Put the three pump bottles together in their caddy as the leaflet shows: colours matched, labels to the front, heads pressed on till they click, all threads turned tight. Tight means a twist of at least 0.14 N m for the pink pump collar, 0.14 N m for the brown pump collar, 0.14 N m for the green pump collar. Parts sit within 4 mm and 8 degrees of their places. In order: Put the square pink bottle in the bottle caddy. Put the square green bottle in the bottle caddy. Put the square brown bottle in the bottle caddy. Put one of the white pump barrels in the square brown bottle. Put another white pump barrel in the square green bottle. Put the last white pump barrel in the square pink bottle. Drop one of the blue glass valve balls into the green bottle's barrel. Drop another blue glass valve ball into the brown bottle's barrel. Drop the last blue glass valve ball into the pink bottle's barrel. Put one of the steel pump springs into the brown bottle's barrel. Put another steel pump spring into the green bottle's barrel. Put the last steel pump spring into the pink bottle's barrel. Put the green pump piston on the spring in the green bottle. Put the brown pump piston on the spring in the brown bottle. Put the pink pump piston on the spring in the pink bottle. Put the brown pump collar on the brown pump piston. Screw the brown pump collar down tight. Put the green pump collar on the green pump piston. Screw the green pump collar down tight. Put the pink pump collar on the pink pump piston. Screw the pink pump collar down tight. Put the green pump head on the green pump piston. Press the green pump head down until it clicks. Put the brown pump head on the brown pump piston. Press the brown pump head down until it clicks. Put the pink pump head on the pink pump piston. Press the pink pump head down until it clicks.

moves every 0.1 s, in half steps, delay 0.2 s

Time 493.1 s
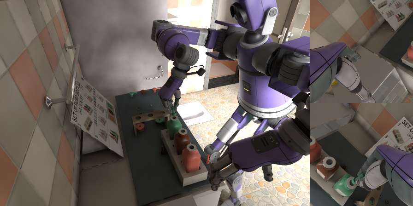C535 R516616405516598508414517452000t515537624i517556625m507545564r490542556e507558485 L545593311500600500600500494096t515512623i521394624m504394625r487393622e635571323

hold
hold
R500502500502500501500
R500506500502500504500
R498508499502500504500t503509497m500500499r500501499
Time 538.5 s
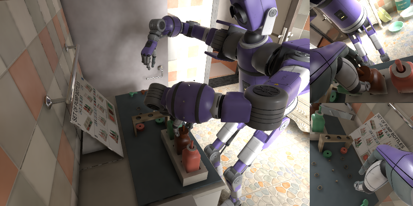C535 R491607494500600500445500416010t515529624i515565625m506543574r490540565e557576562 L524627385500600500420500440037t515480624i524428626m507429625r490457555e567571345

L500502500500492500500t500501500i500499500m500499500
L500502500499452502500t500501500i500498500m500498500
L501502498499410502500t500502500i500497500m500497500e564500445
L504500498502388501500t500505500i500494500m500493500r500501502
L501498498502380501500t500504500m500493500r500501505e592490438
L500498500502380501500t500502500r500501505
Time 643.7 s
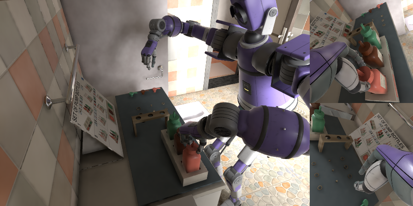C535 R491606494500600500445500416010t515529624i515565625m506543574r490540565e557575562 L530626363500600500555500417036t516480624i524428625m506429625r490459558e613582323

L500500500500608500500e406502531
L500500500498606499500
L500500500497604498500m500509497r500499499
L500500500498582499500e437484533
L500500500498542499500
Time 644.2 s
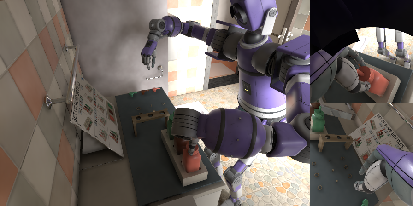C535 R491607494500600500445500416010t515529624i515565625m506543574r490540565e557576562 L529626364499600501462501408036t516480624i524428625m506429625r490458556e590584330

hold
hold
hold
Lt501481496
Lt500491498i499505499m500504499
Lt500501500i500499500m500500501
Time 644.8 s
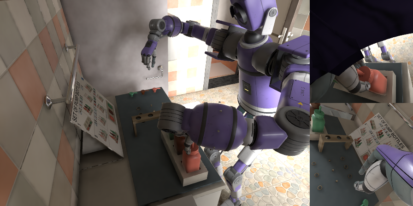C535 R491607494500600500445500416010t515529624i515565625m506543574r490540565e557576562 L529626364500600501438501422036t516479624i524428625m506429625r490457556e582582334

Lm500499500
L500500500499492502500t500501500i500498500m500498500
L500500500499452502500t500501500i500498500m500498499
L501500498500410500500t500503500i500497500m500497500
L501500498500388500500t500505500i500495500m500495500r500502504e591500458
L501500498500384500500t500503500r500501505
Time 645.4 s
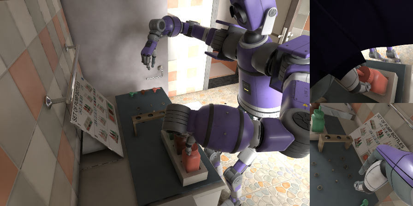C535 R491607494500600500445500416010t515529624i515565625m506543574r490540565e557576562 L529626364500600500458499409042t516482624i524425626m506426625r490457556e585583333

L500500500502382501500r500501505
L502500501502384501500m500499500r500501506
L502498501502390501500r500501505e584480482
L500498500502402504500
L500500500501404503500
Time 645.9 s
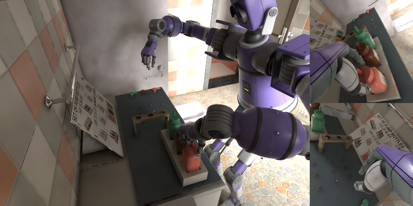C535 R491607494500600500445500416010t515529624i515565625m506543574r490540565e557575562 L529626363501600499559498419050t515486624i524421626m506421625r490460563e609582324

L501500503502406501500r500500501
L501500503502406501500e504512500
L499500502500400500500e476532505
L497498501499396502500
L498498499499430502500
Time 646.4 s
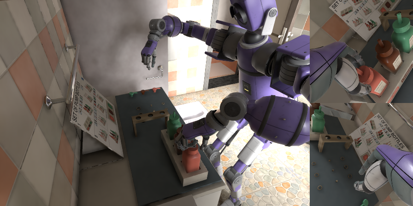C535 R491606494500600500445500416010t515529624i515565625m506543574r490540565e557576562 L530627364501600500600499494050t515486624i524421626m506421625r490460566e619580322

L500500500499472502500
hold
hold
L500500500
hold
